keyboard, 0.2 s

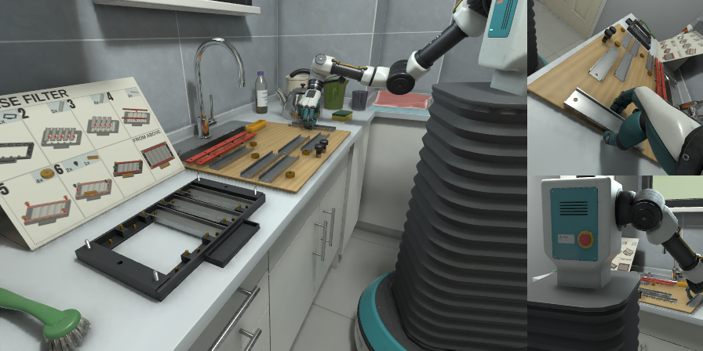R 189 330 1186, 0 100 0, -48 0 -87, 43, tips 15 18 124, 24 76 125, 7 76 125, -10 40 66, -21 39 60. Base. Camera 359, -1 43 91, 100 2 0

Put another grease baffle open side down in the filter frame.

> x1 thumb 0 2 0 index 0 -2 0 middle 0 -2 0
